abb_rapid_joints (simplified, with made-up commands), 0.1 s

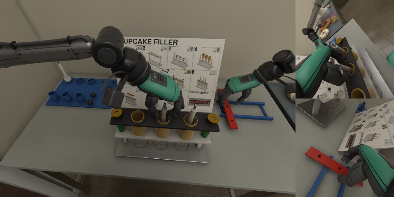R joints 83 38 -95 48 129 -75 -95, 572 -247 850, -1 0 -100, -9 100 0, 39, tips 15 20 124, 23 74 125, 7 73 125, -10 40 66, -21 40 59. L joints 93 54 -86 129 92 -54 -7, 356 22 999, 4 -1 -100, -15 99 -2, 22, tips 15 -29 124, 24 -65 125, 7 -66 125, -10 -42 59, -21 -40 53. Torso joints 269. Base. Head 11 43. Camera 124 15 1321, 65 14 -75, 19 -98 -2
T_ROB_R: MoveAbsJ [83.3,37.7,-94.7,47.6,129.4,-74.8,-95.3], v10, fine, tool0;
T_ROB_R: g_MoveTo 38.6;
T_ROB_R: Set_thumb [15.3,19.9,124.2];
T_ROB_R: Set_index [23.4,73.5,124.9];
T_ROB_R: Set_middle [6.5,73.4,125.5];
T_ROB_R: Set_ring [-9.8,39.8,66.1];
T_ROB_R: Set_little [-21.5,39.5,59.2];
T_ROB_L: MoveAbsJ [92.7,53.8,-86.3,129.0,91.9,-54.1,-7.4], v10, fine, tool0;
T_ROB_L: g_MoveTo 22.3;
T_ROB_L: Set_thumb [14.8,-28.5,124.1];
T_ROB_L: Set_index [23.6,-65.1,124.7];
T_ROB_L: Set_middle [6.7,-66.5,125.2];
T_ROB_L: Set_ring [-10.3,-42.0,58.6];
T_ROB_L: Set_little [-21.4,-40.1,52.9];
Set_torso [269.3];
Set_base [0.0,0.0,0.0];
Set_head [10.7,42.8];

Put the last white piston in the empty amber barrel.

T_ROB_R: g_MoveTo 38.4;
T_ROB_R: Set_thumb [15.3,19.7,124.3];
T_ROB_R: Set_index [23.5,73.9,124.8];
T_ROB_R: Set_middle [6.5,73.3,125.5];
T_ROB_R: Set_ring [-9.9,39.8,66.1];
T_ROB_R: Set_little [-21.2,39.5,58.9];
T_ROB_L: g_MoveTo 25.7;
T_ROB_L: Set_thumb [14.8,-25.9,123.8];
T_ROB_L: Set_index [23.6,-67.6,124.6];
T_ROB_L: Set_middle [6.7,-67.4,125.0];
T_ROB_L: Set_ring [-10.3,-41.0,63.6];
T_ROB_L: Set_little [-21.7,-39.3,56.5];
Set_base [0.0,0.1,0.0];
